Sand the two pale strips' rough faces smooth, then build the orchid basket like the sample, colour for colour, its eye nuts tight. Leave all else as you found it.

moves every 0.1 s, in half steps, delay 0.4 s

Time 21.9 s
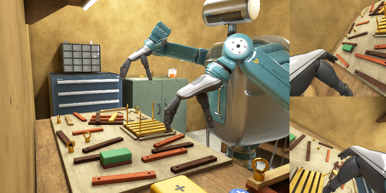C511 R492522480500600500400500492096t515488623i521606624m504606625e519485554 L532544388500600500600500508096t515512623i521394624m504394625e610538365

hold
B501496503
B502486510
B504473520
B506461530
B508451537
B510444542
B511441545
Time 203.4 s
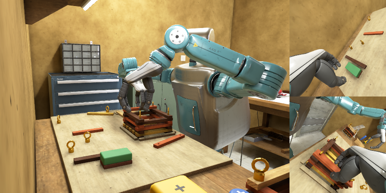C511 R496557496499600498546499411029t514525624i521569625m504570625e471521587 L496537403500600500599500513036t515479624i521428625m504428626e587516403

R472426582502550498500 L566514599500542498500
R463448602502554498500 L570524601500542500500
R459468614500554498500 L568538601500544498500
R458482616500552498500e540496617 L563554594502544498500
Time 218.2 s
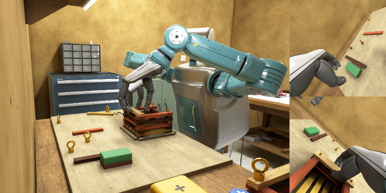C511 R489555473500600495413497452017t515531624i521563625m504563625e483505556 L496537404500600500599500513036t515478624i521427625m504428626e588514404

R500504500t500509497i500494498m500497499
R500500500t500503500i500498500m500499500
Rt500499500i500501500m500501500
R500498500
R500478502500496500500t500499500i500501500m500501500
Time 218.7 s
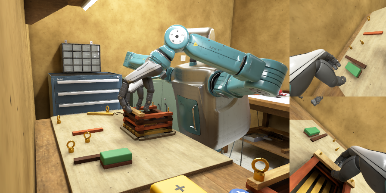C511 R489555473500600494413497451017t515531624i521563625m504563625e483505556 L496537404500600500599500513036t515478624i521427625m504428626e588514404

R500458508500488500500t500499500i500502500m500502500
R500460527500466500500t500495500i500505500m500505500e483484551
R500476547500446500500t500494500i500505500m500506500e468500579
R497488559502436500500i500504500e463516594
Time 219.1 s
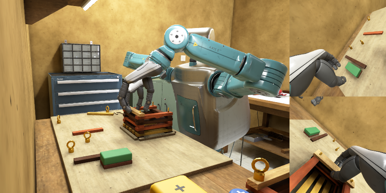C511 R489555473500600495413498451021t515529624i521565625m504564625e483505556 L496537403500600500599500513036t515478624i521427625m504428626e588514404

R499494561502436500500e466526597
R499498561502436500500e474532591
R499500561502434500500e480538584
R499502561502434500500e485540577
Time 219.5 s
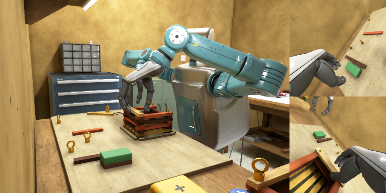C511 R489548480501600495430497428031t515524624i521570625m504570625e479503566 L496537404500600500599500513036t515478624i521427625m504428626e588514404

R499504561502434500500e491538568
R499502561502434500500
R501502560502434500500
R499506559502436500500
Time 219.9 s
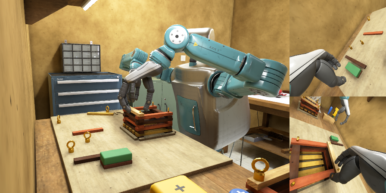C511 R489547493502600497471498404033t515523624i521571625m504571625e473509585 L496537404500600500599500513036t515478624i521427625m504428626e588514404

R499508559502434500500
R499508561502434500500
R499508561502434500500
R499510561502434502500
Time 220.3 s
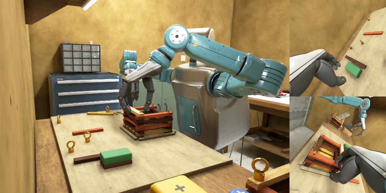C511 R489548506503600499519498402033t515523624i521571625m504571625e472518598 L496537404500600500599500513036t515478624i521427625m504428626e588514404

R501512560502434502500e501516506
R501516560502434500500e500512502
R499518559502434500500
R500522557502434502500
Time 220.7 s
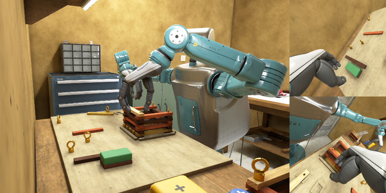C511 R489549519503600500562498421033t515523624i521571625m504571625e472525603 L496537403500600500599500513036t515478624i521427625m504428626e588514404

R500524557502434502500
R501528553502434502500
R499534549500434502500e500504498
R499542543500434502500e500486500
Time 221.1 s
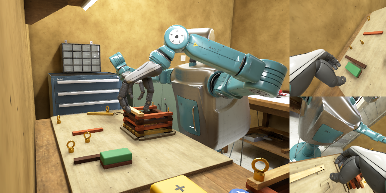C511 R489553532502600500591499459033t515523624i521571625m504571625e472529604 L496537403500600500599500513036t515478624i521427625m504428626e588514404

R500546539502436500500e500474500
R500550527502440500500e498476491
R499546514500448500500e497480485
R499528504500468500500e498488489
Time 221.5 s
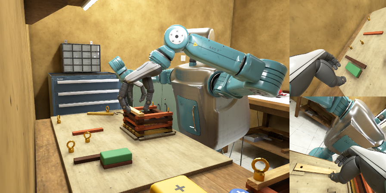C511 R489559543500600500600500506033t515523624i521571625m504571625e472532604 L496537403500600500599500513036t515478624i521427625m504428626e588514404

R500510500500488502500
hold
R500500500500500500500
R500502500
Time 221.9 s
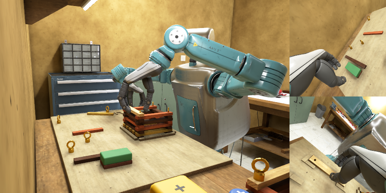C511 R489569548501600500589499545033t515523624i521571625m504571625e472528603 L496537403500600500599500513036t515478624i521427625m504428626e588514404

R500516500e500498502
R502532500e501496506
R500538500e500502500
R500536500t501502500i500498500m500498500
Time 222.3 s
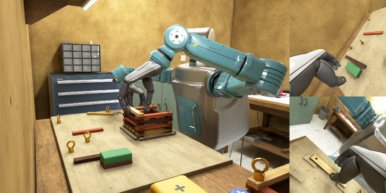C511 R489569548500600500588500547033t515523624i521571625m504571625e472527602 L496537403500600500599500513036t515478624i521427625m504428626e588514404

R500524500t501508500i500492500m500492500
R500510500t500511500i500489500m500489500
R502504500t500508500i500492500m500493500
Rt500502499i500499499m501500499
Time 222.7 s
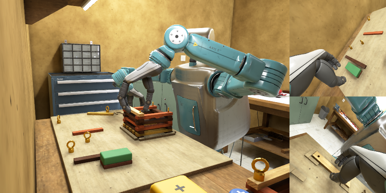C511 R489576548500600500588500547033t515523624i521571625m504571625e472527602 L496537404500600500599500513036t515478624i521427625m504428626e588514404

Rt501508497i500497498m501500498
Rt501513496i500494498m500498499
Ri500493498m500497499
Ri500492498m500496499
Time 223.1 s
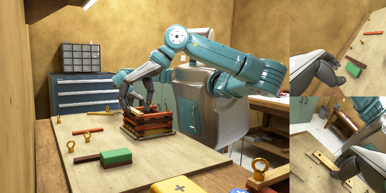C511 R489578548500600500588500547019t515529625i521563626m504563626e472529602 L496537404500600500599500513036t515478624i521427625m504428626e588514404

R500496500t501512497i500491498m500495499
R500476500
R501448496
R505420487e500458484
